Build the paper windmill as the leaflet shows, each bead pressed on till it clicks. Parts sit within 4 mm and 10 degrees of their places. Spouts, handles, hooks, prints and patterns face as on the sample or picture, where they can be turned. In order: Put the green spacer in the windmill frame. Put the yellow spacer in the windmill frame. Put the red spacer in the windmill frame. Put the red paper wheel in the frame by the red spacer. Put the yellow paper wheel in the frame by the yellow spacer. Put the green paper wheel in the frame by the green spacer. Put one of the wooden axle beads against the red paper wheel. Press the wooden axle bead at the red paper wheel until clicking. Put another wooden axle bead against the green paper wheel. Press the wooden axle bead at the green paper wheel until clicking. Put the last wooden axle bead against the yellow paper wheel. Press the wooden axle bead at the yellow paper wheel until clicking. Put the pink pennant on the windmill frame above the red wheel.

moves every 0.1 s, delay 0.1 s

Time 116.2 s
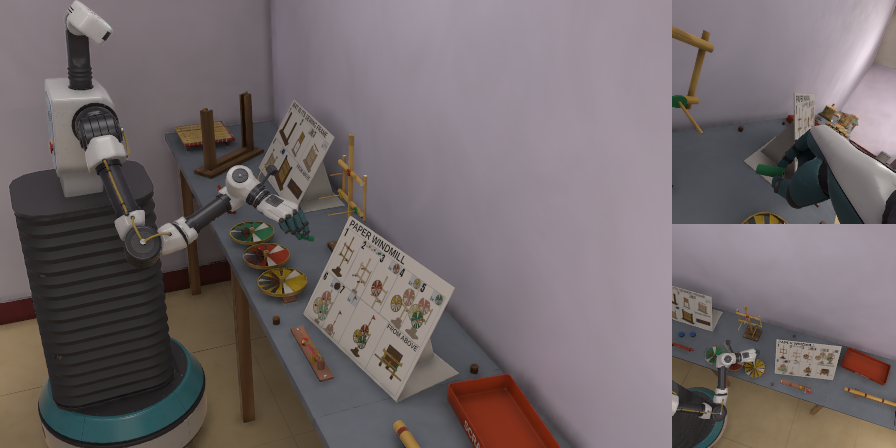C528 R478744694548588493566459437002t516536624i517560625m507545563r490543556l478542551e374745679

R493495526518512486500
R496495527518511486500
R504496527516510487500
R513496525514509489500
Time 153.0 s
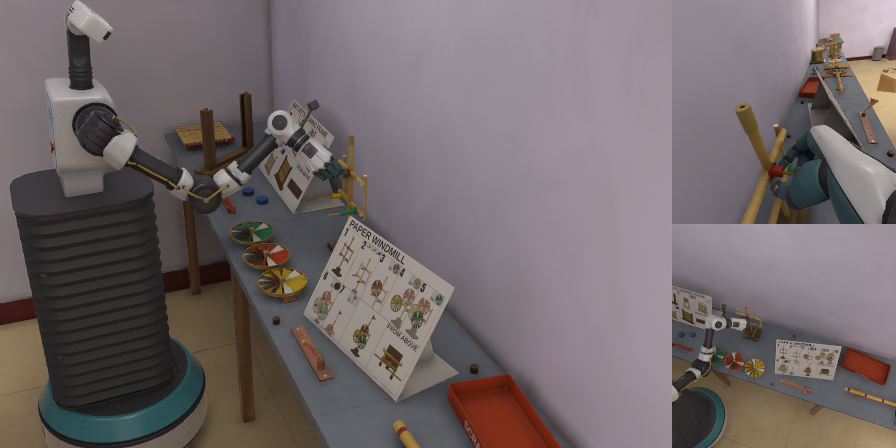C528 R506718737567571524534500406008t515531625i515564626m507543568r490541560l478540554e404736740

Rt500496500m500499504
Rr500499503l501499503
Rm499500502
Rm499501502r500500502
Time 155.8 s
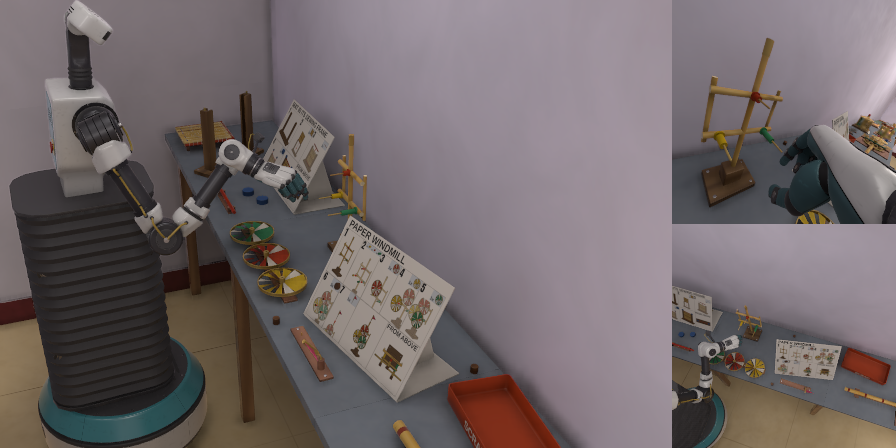C528 R474734729547588509581461456017t515524625i515569626m506544574r490540566l479539560e379757715

R485515501482482502500
R485515500482482503500
R484515499482482503500
R484515499483482503500
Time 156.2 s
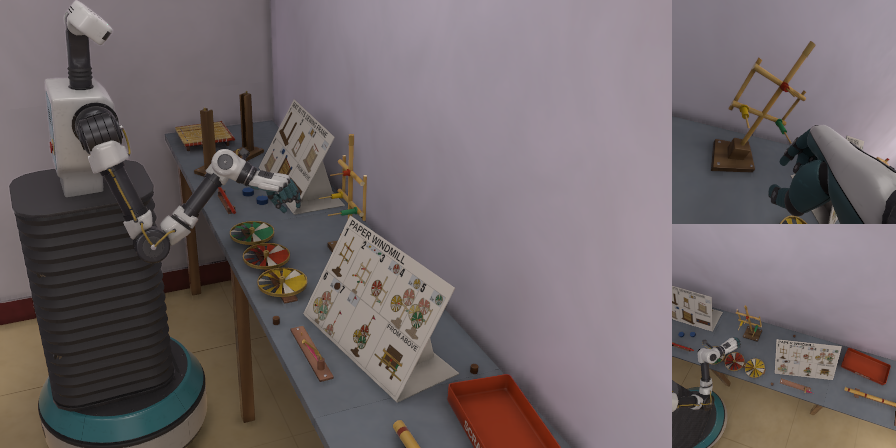C528 R468741728542591498590458488017t515524625i515569626m506544574r490540566l479539560e371759707

R484515499482482503500
R485514500482482502500
R484515500482482502500
R484516500483482503500
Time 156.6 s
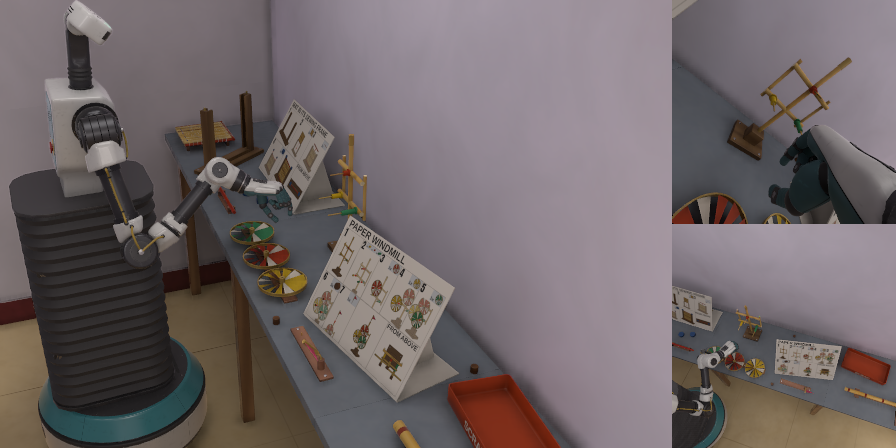C528 R462747727541590485590462522017t515524625i515569626m506544574r490540566l479539560e365759699

R485516499482483503500
R485516499482483503500
R485516499482482503500
R486517499482482503500
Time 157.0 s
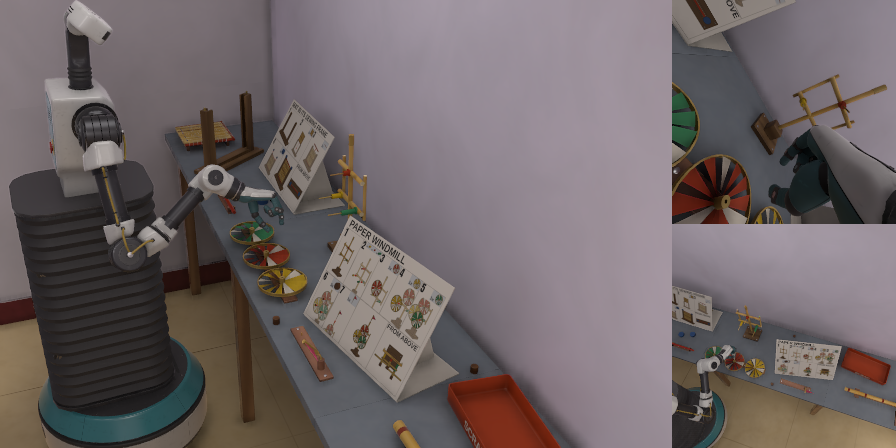C528 R456754726542587473583476551017t515524625i515569626m506544574r490540566l479539560e359759692

R487518499483482503500
R487521499484483503500
R489522499485485502500
R492522500490490501500
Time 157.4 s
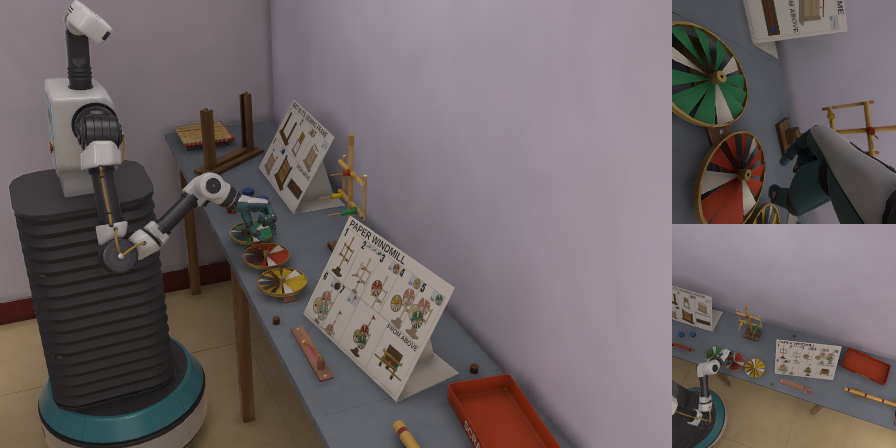C528 R451762725546581464568494573017t515524625i515569626m506544574r490540566l479539560e353758687

R495519501495495501500
R498511501
hold
hold
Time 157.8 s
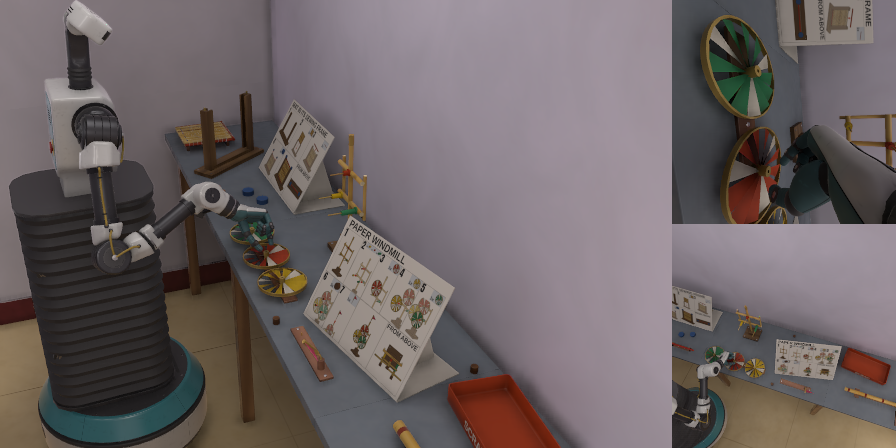C528 R449769725548579461563500578017t515524625i515569626m506544574r490540566l479539560e348759689

hold
hold
hold
R500498502
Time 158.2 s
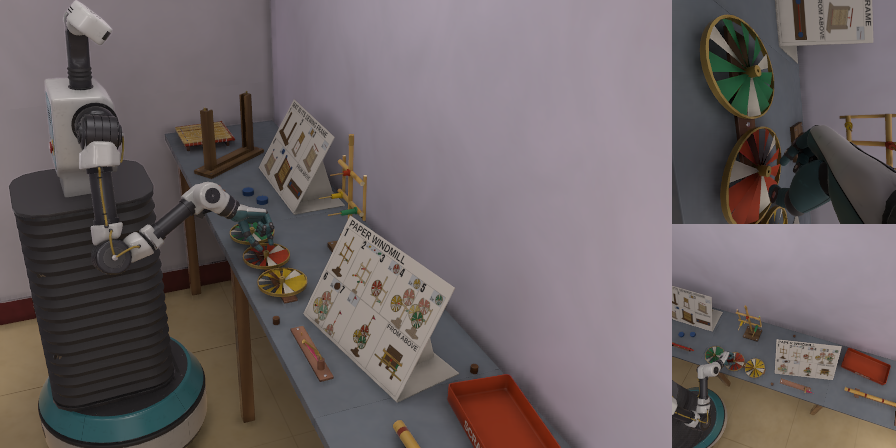C528 R449769725548579462563500578017t515524625i515569626m506544574r490540566l479539560e348759689

hold
hold
hold
hold
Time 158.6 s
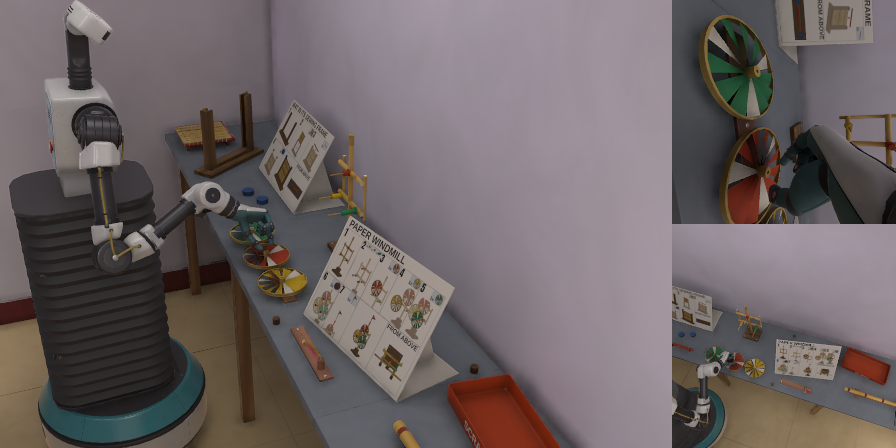C528 R450769725548579462563500578017t515524625i515569626m506544574r490540566l479539560e348759690

hold
hold
hold
R500498501
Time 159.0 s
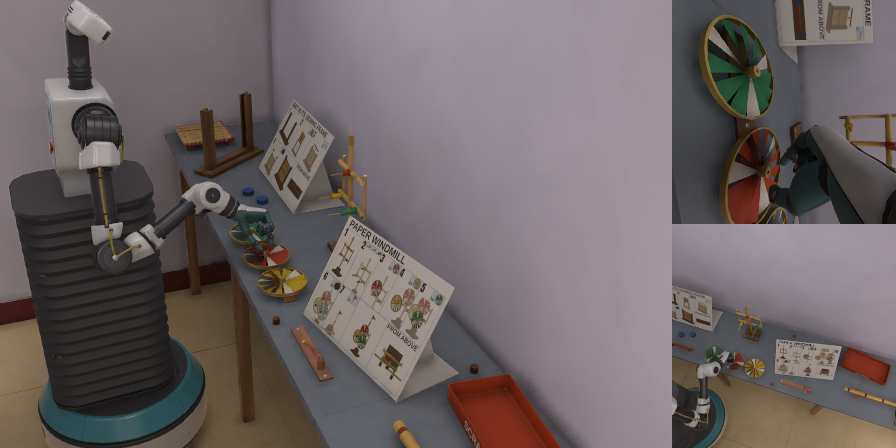C528 R450769725548579462563500578017t515524625i515569626m506544574r490540566l479539560e348759690

hold
hold
R500505500499499500500t500502500i500499500
R500510500i500498500
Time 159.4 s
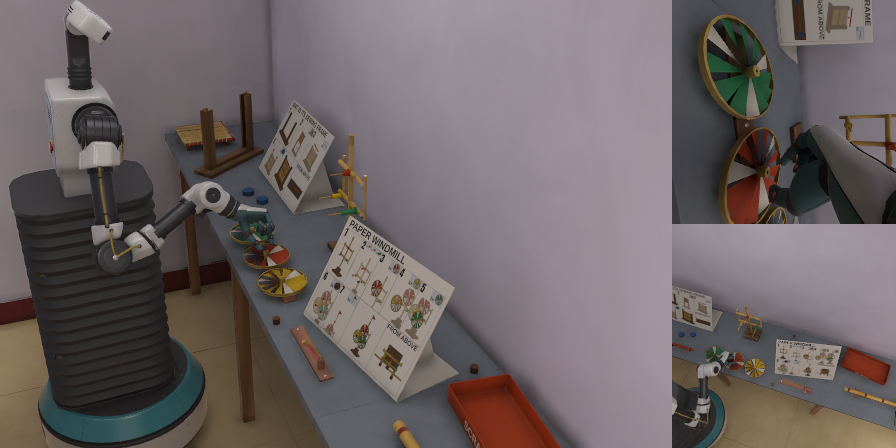C528 R450769725548579462563500578017t515524625i515569626m506544574r490540566l479539560e349759690

R499514501t500506499i500493499r500500499l500500499
R499512501499500499500t500501500i500498500l500501500
R500507501t500506499i500493499l500500499
Rt499500500i500501500l501500500
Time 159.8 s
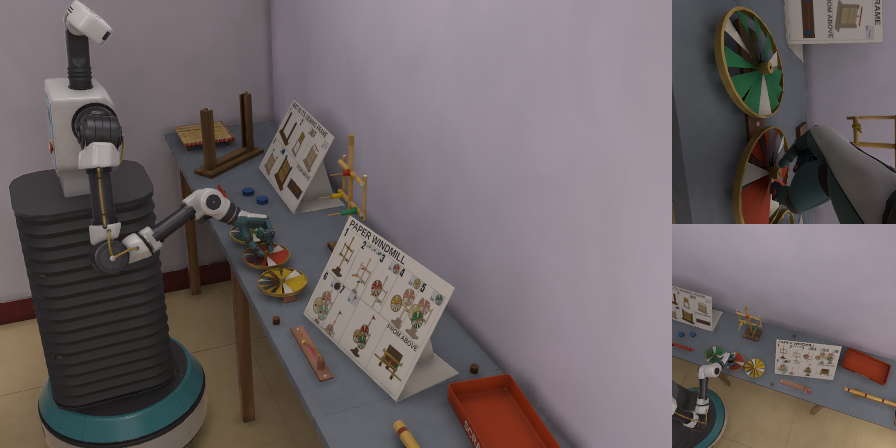C528 R450775725549578461562501578011t515528624i515565626m506544574r490540566l479539559e346760691

hold
Rt500503500i500496500
Ri500496500
Ri500495500
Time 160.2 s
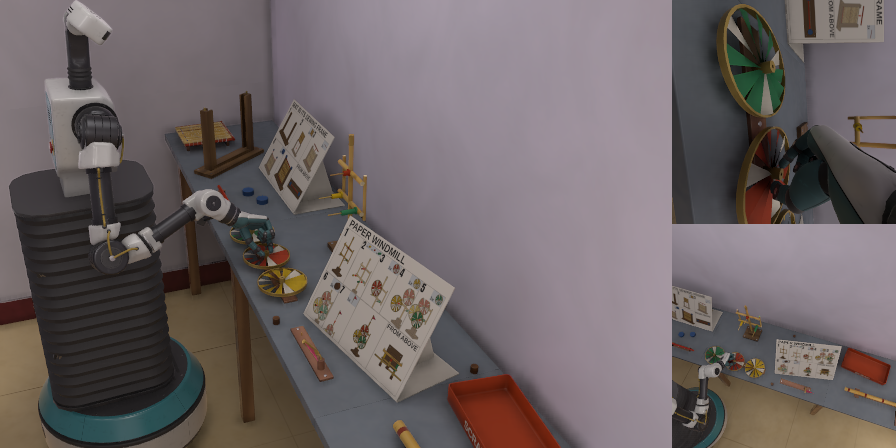C528 R450775725549578461562500578008t515530624i515562626m506544574r490540566l479539559e346760692

Rt500503500
Ri501495498
Rt500506498i501492497m500500497r500500497l500500498
Rt501506498
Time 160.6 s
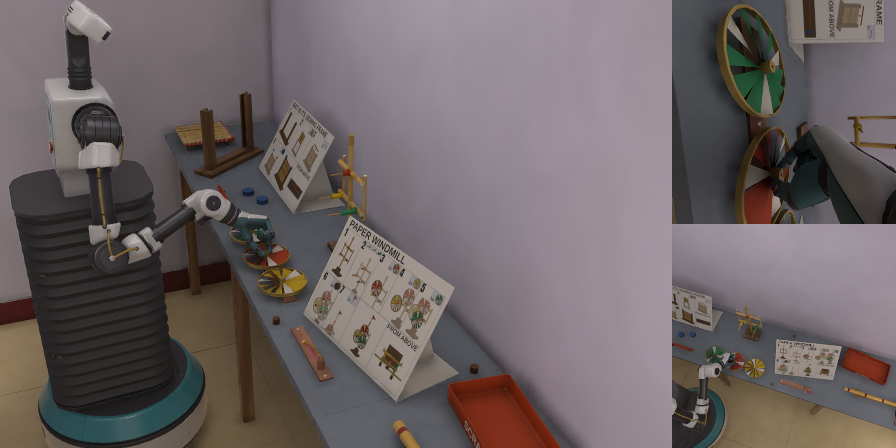C528 R450775725549578461562500578004t515532624i516559625m506544574r490540566l479539559e346760692

Rt501508497i501493498m500500497l501500497
Rt501508498m500500497r500500497l501501497
Ri501492498m500500497
Rm500500497r500500497l500500498
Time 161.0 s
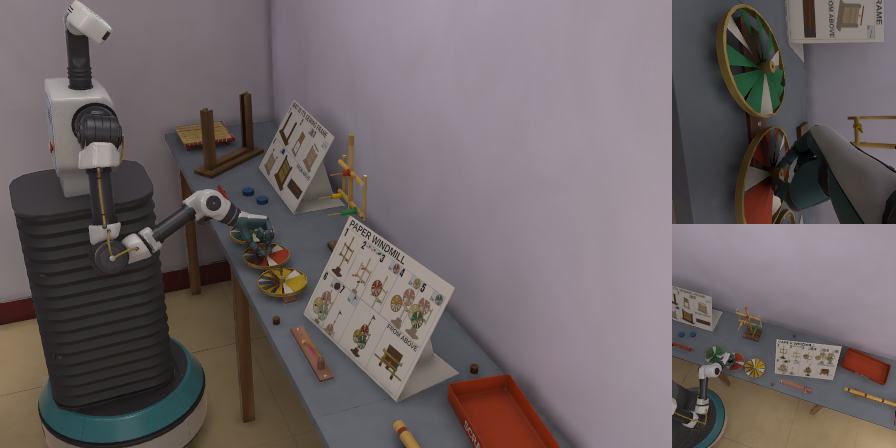C528 R450775725549578461562500578003t515533624i516558625m506544570r490540562l479540556e346760692

Rt501509498m500500497r500501497l500500498
Rm500500497l500500498
Ri502491497m500500497r500501497l500501498
Rm500500497l500501498
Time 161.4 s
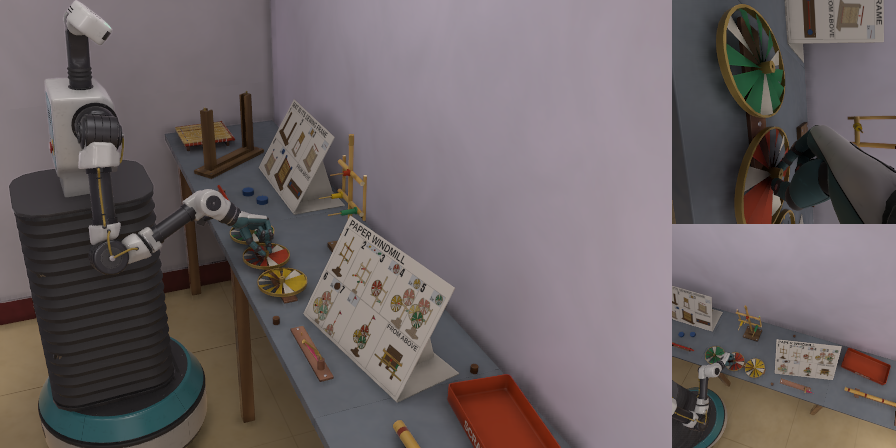C528 R450775725549578461562500578003t515533624i516558625m506544567r490541559l479540553e346760692

Rt501510497m500500497r500501498
Rl500501499
Ri501490497r500501499l500501499
Rr500501499
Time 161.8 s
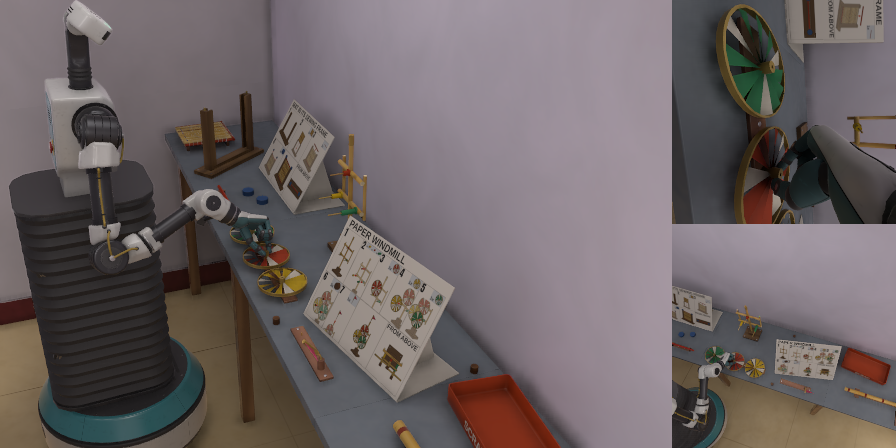C528 R450775725549578461562500578003t515533624i517558625m506545564r490542557l478541551e346760692

R499494501m500501499
R499487501
R502477501504503500500
R505470501509507499500
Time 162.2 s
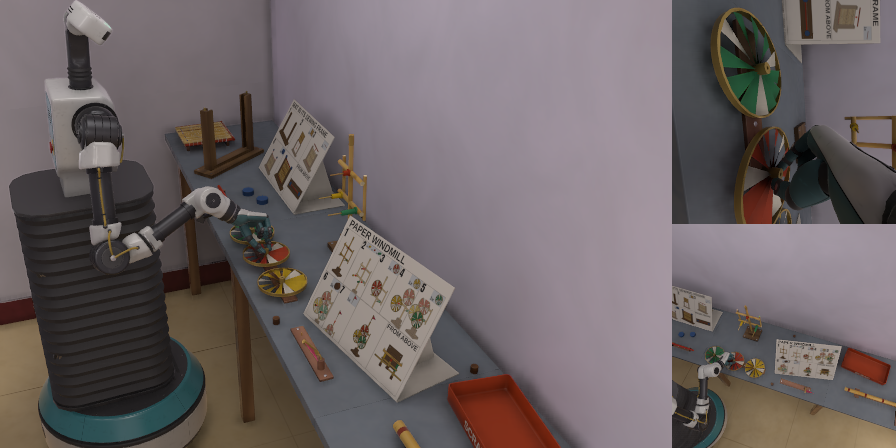C528 R450772725549578461562500578004t515534624i516558625m506545563r490542556l478542551e346760691

R507468502514512498500
R508473502517515498500
R510477503518516498500
R511479502518517497500
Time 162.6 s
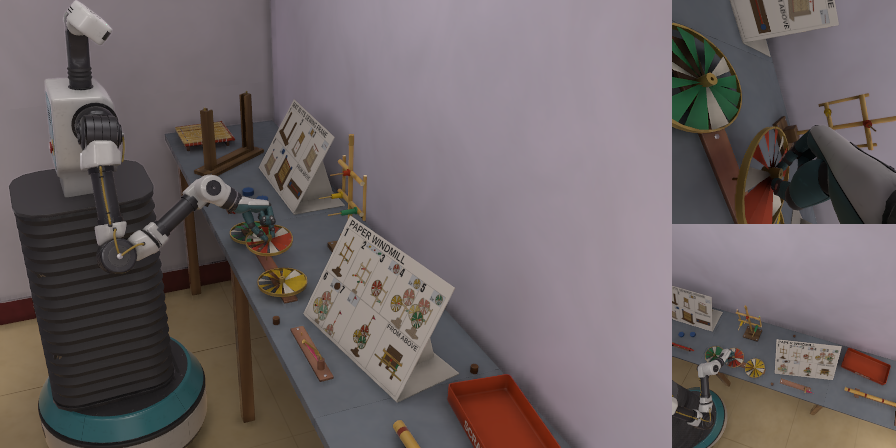C528 R453761725545584470574484565004t515534624i516558625m506546563r490542556l478542551e353757686

R511480502519517497500
R511481502519517497500
R511480502519517497500
R511481501518517497500
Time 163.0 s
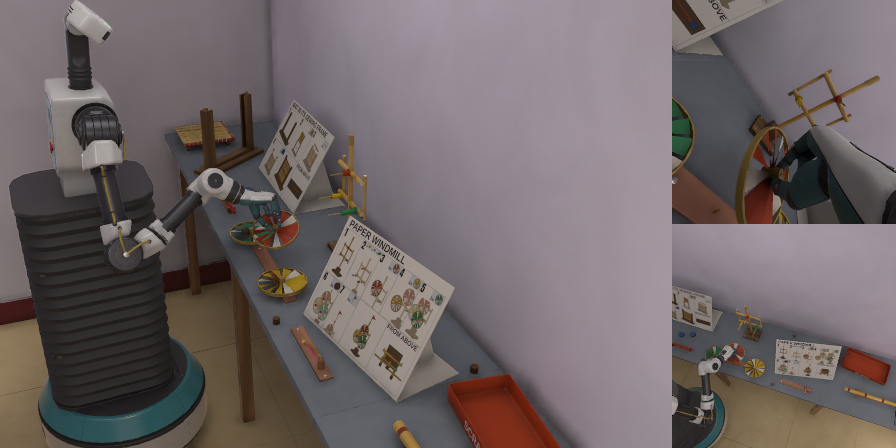C528 R458754726542589482586467539004t515534624i516558625m506546563r490542556l478542551e357756687

R512481501519517497500
R512481501519517497500
R511480501519516497500
R510481501519516497500
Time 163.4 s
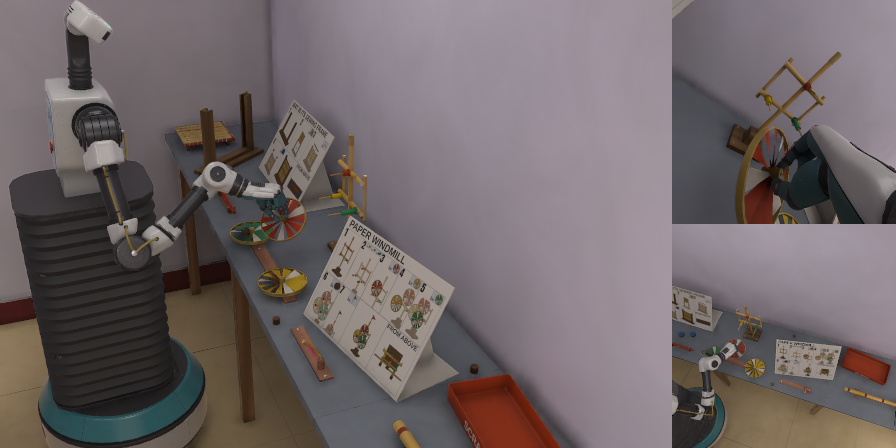C528 R463746727544590496590457508004t515534624i516558625m506546563r490542556l478542551e362757691

R510481501518517498500
R510481501519517498500
R510481501519517497500
R509481500519517497500
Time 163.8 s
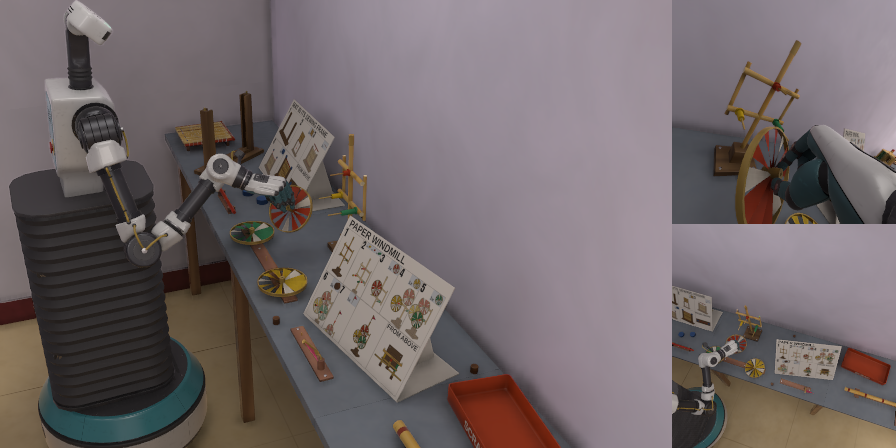C528 R467739727547588509586456475004t515534624i516558625m506546563r490542556l478542551e368758697

R509480500518517497500
R508480499518517497500
R508480499519517497500
R507480499519516497500
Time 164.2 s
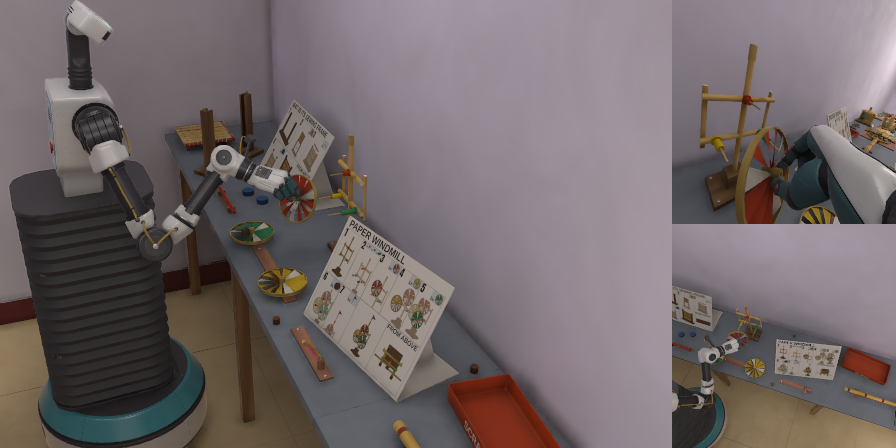C528 R472732727555581519575463445004t515534624i516558625m506546563r490542556l478542551e374758706

R507480499518516498500
R507480499518517498500
R508480499519517497500t502511497r499501500
R509481500519517497500
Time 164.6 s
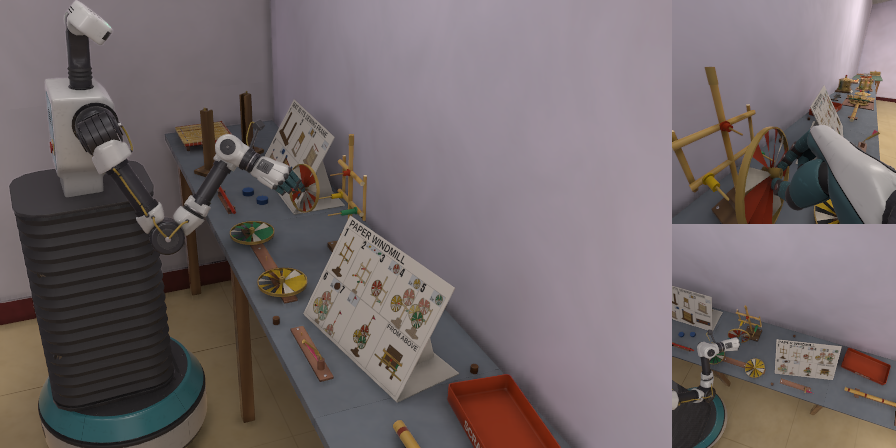C528 R475724726563573526558478421004t515534624i516558625m506546563r490542556l478542551e381756713

R513484503518516497500
R520486506516514498500
R523490509511510499500
R520494509505505499500t501509497i501491497
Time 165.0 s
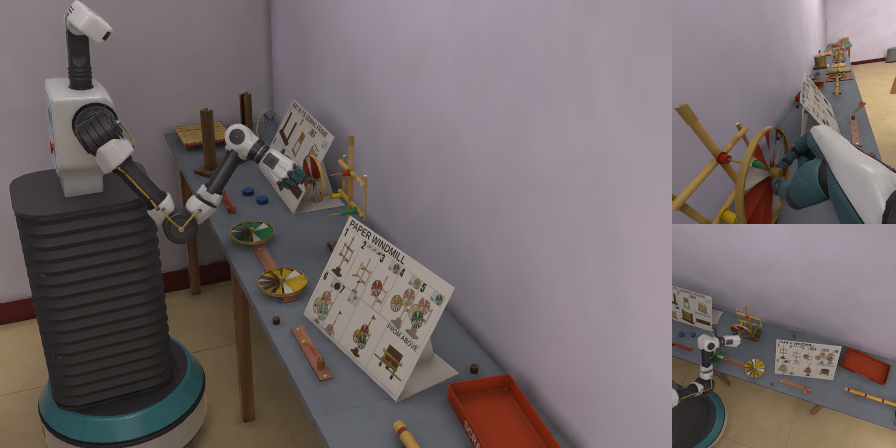C528 R483718728571564529539497408003t516534624i516559626m506546563r489543556l478542551e389752723

R512497506
R504498502
hold
Rt502511496i502489496
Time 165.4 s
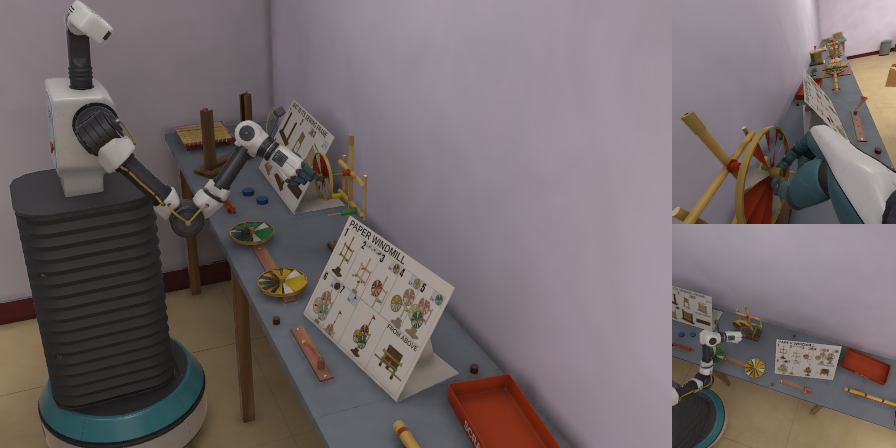C528 R488717729572563528537499407004t516534624i516558625m506546563r489543556l478542551e393749727

R499498501501500500500t502512496i502488496
Rt501514496i502487496
R499498501t501514496
Ri502486495
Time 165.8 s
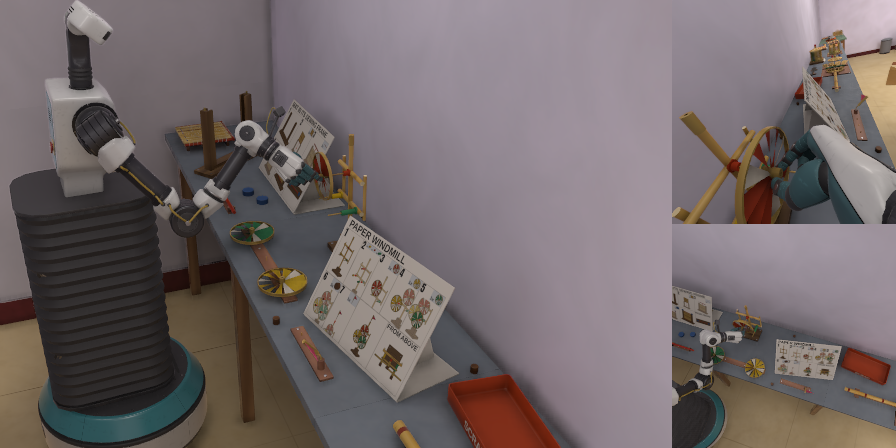C528 R488717729572563529537500407003t516534624i516558626m506545562r489543556l478542551e393749727

Ri502486495
R497498500t501510497i502489496
Rt501509498i501491497
Rt501508498i501492497
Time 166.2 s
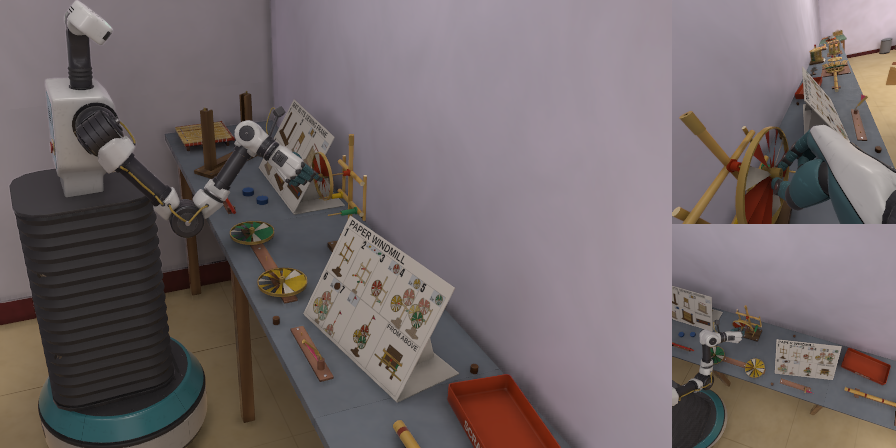C528 R487717729572563529537500407003t515534624i516558626m506545562r489543556l478542551e393749727

Rt501508498
Rt501507498i501493498m500499501
Rl501500501
Rt501509497i501491497
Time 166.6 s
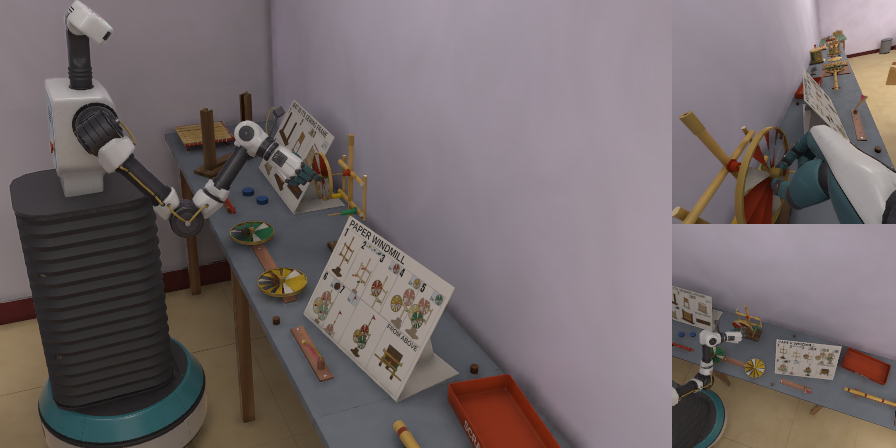C528 R487717729572563529537500407004t515533624i516559626m506545563r489543556l478542551e393749727

hold
Rt501508498i501492498
Rt501510497i501491497
Rt502511497i502490497
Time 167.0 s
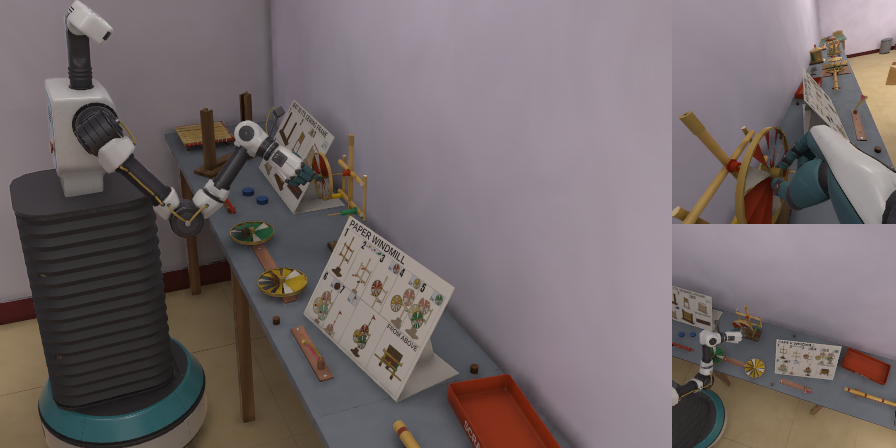C528 R487717729572563529537500407003t515533624i516559626m506544563r489543556l478542551e393749727

Rl500500499
Rt501509497i501491497m500501499
hold
Rt501508498i501492497
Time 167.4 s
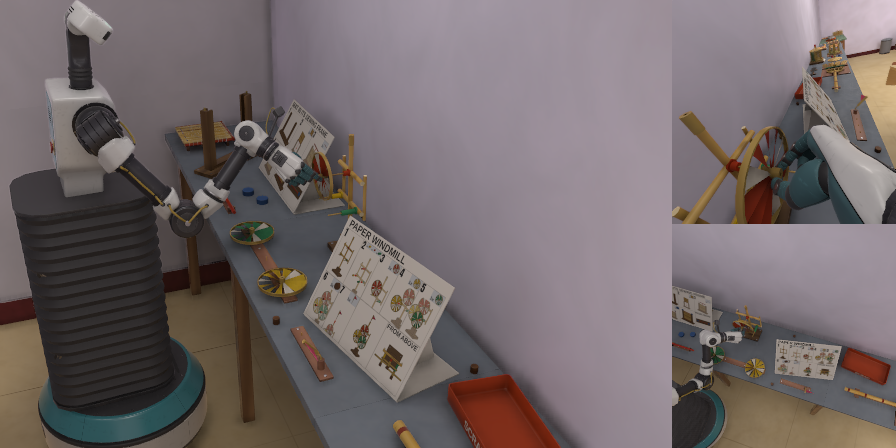C528 R487717729572563529537500407003t516534624i516558626m506545563r489543556l478542551e393749727

Ri501491497
Rt501511497i502490497
Rt501513496i502489496
R500498501499501500500
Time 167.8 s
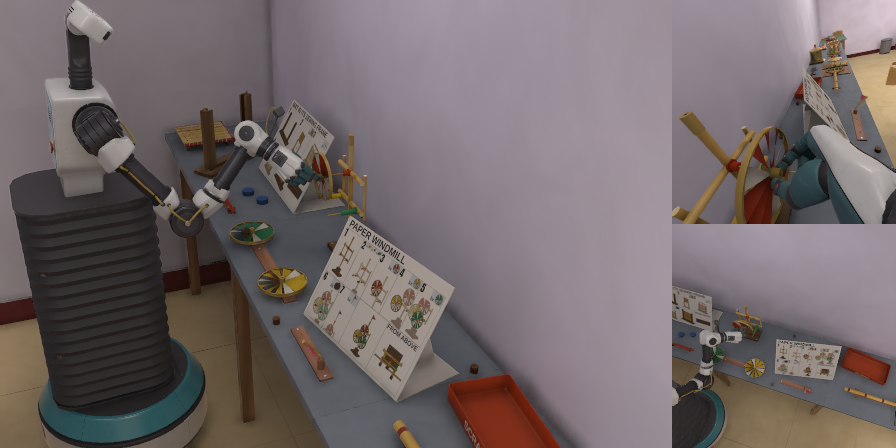C528 R487717729572563529537500407004t515533624i516558626m506545562r489543556l478542551e393749727

R502498502t501511497
R503498503499501501500t501510497i501490497
R503498503t502512496i502489496
R503499503
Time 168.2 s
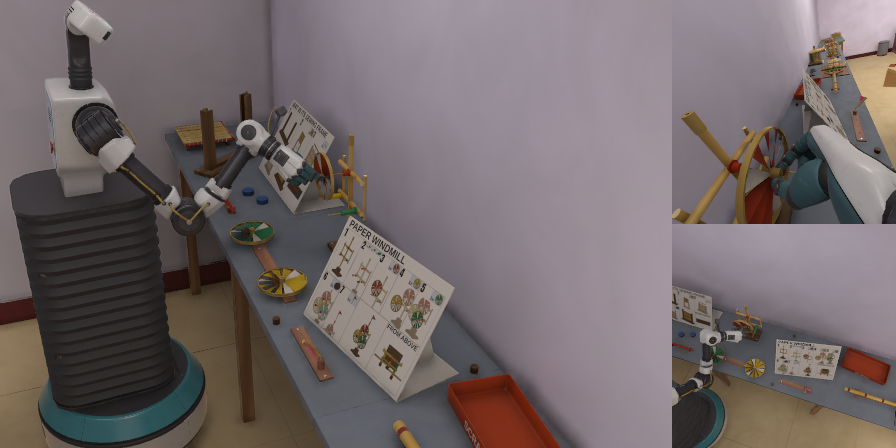C528 R489717730572564527536500407004t515534624i516558625m506545562r489543556l478542551e393748728

R503498502t502511497
R503498502
R503498502t501513496i501487496
R502498502
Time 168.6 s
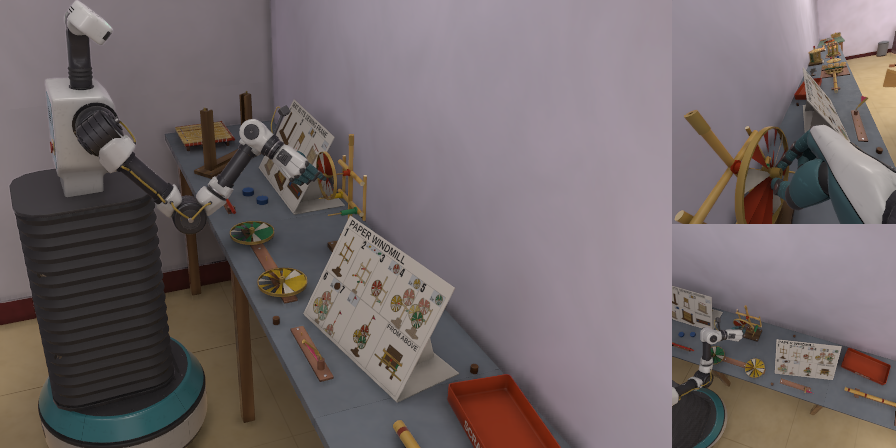C528 R490718730572564527536500407003t516533624i517558625m506545562r489543556l478542551e394748730

hold
Rt502512496i502488496
Rt502510497i502491497
Rt501508498i501493498
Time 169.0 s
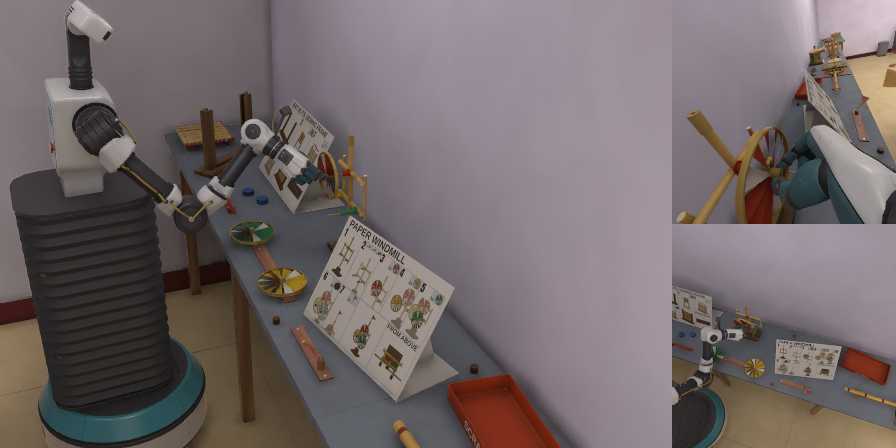C528 R491717731572564527536500407003t515534624i516558626m506545562r489543556l478542551e395747730

Rt501506498i501494498m500500501l500500501
R501498501i500495498m500499502r500499501
R504498503t501505499m500499503r500499502l501499502
R510498506t501506498i501494498
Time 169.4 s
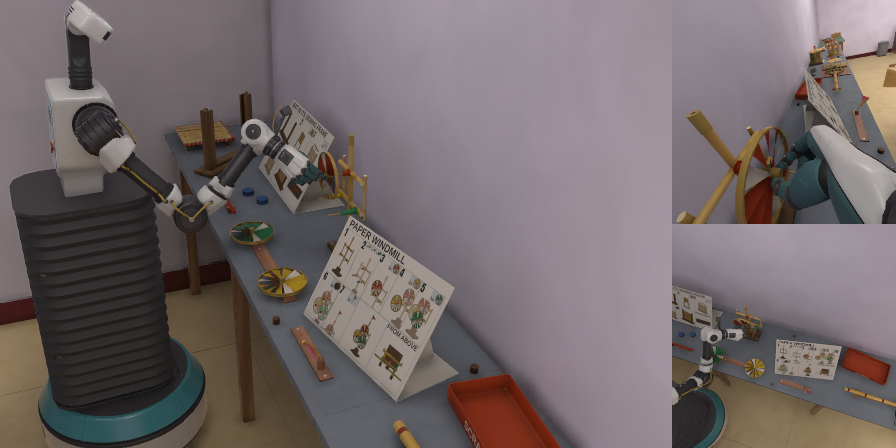C528 R492718731572564527536500407004t515533624i516559626m506545564r489543557l478542551e395747730

R516498508t502511497i502489497
R516498508t502516495i503485495
R512498506t502516495i503484494m500500499r500501499l500501499
R505498503t501514495i502485494m500501498r500501498
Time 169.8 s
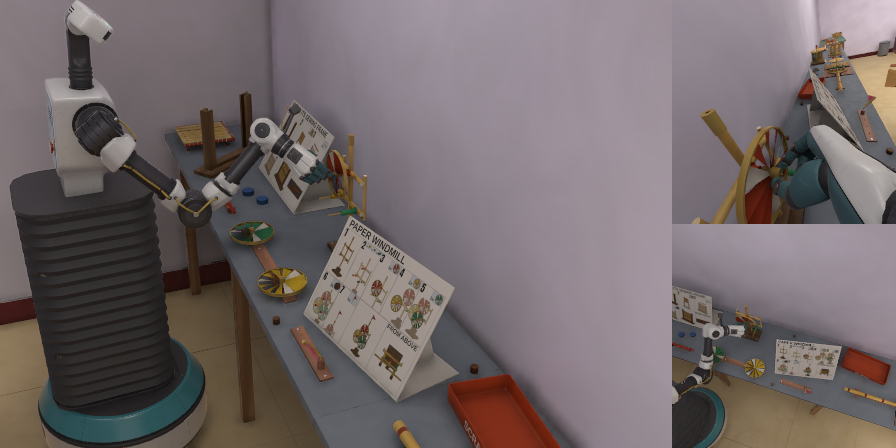C528 R498718733572564527536500407002t516534624i517558626m506544565r490542558l478541553e398744733

R501498501t501512496i501488495m500500498
Rt500505499i500495499m500500499r500499500
Rt501500500i501501500m500499501r500499501l500499501
Rt500498500i500503500m500500502
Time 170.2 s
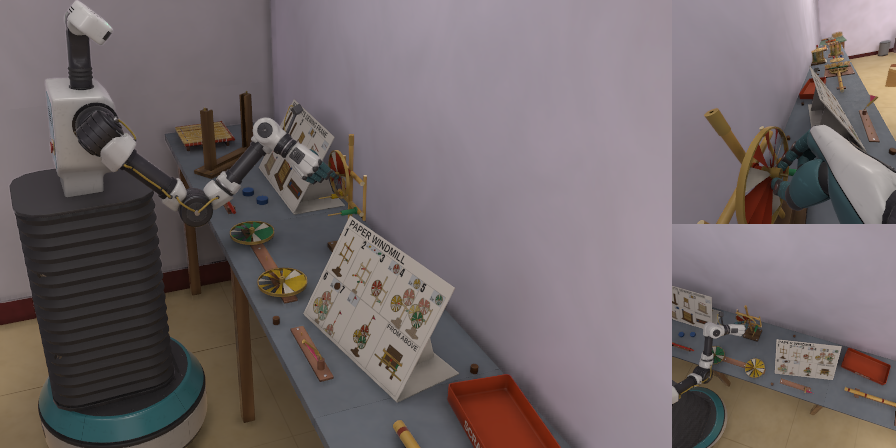C528 R499718734572564527536500407004t515533624i516559626m507545563r490542557l478542552e398743734

Rt500496500i500505500
R499498501t500491500i499510500m500499503r500500502l501500502
Rm500498504r500500504
Rt500494500i499508500m500500503r500499503l501498503
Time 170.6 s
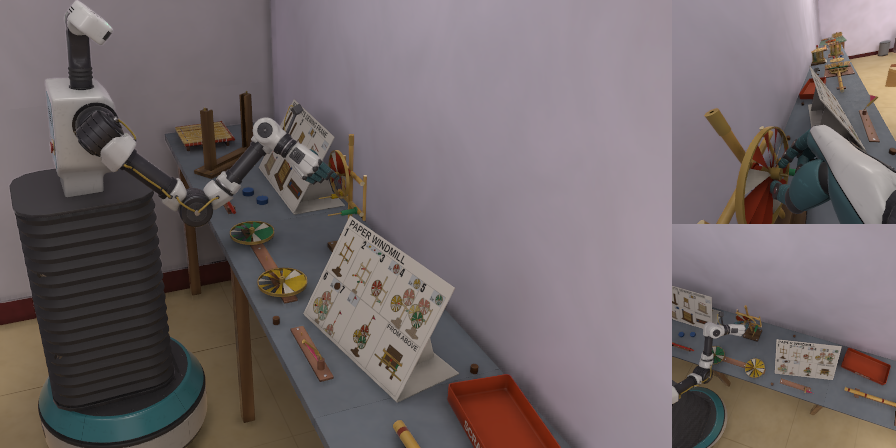C528 R499718734572564527536500407013t515527624i516566626m507544566r490542559l478541553e398743734

Ri499503500m500500506r500499502l501498503
Ri499500500m500501505r500500502l501499503
Ri500498500m500500505r500500502l501499502
Rt500503500r500499504l500500503
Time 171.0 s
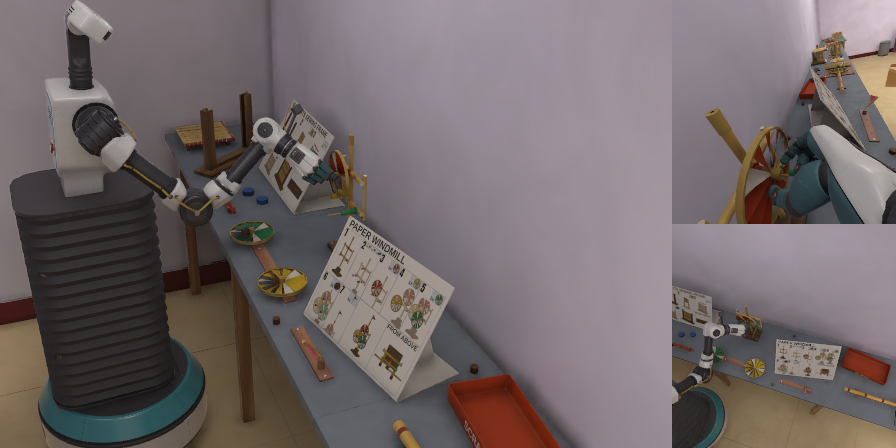C528 R499718734572564527536500407019t515523624i515570626m507543572r490541562l479539557e398743734

Rt500508499i501493499m499500500r500499502l500500501
Rt501511498i501490498m500500497r500500498l500501498
Rt500505499i500495499
Rt500495501i499504501m500500502r500500502l500500502
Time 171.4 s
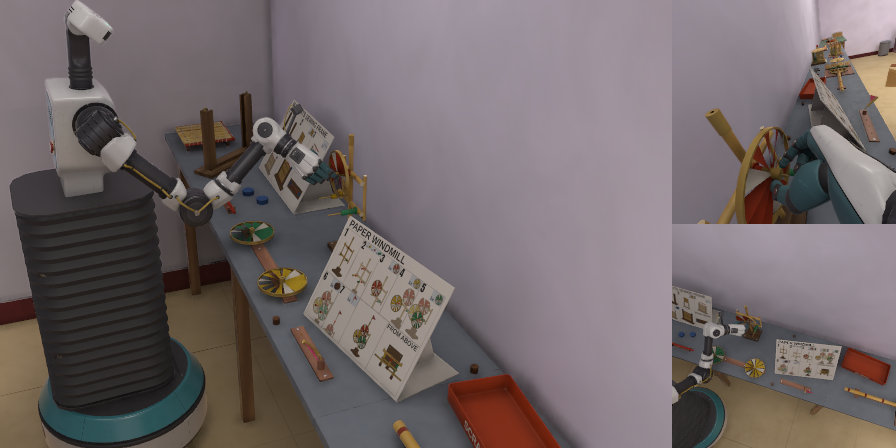C528 R499718734572564527536500407007t516532623i516563624m506543572r490541563l479539557e398743734

Ri499507501m500500502r500499503l500500502
Rm500500502
Rm500500501r500500501l501500501
hold
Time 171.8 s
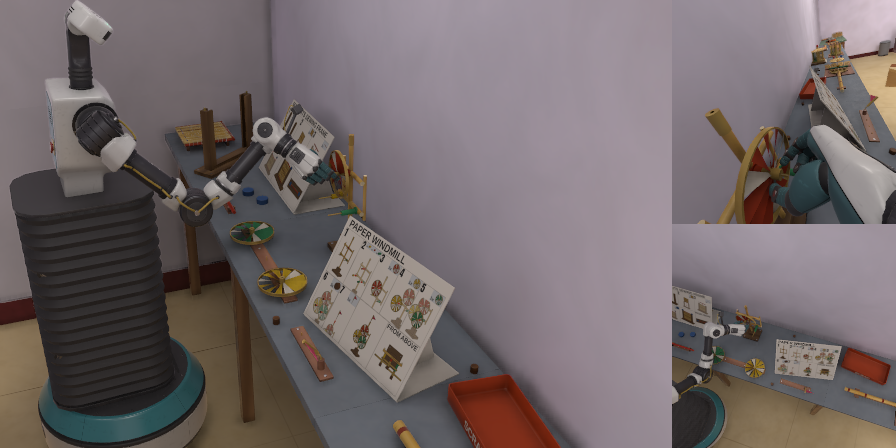C528 R499718734572564527536500407016t515525624i515568625m507543574r490540565l478539559e398743734

R497498500
R490498497
R482498493
R471499488497498501500
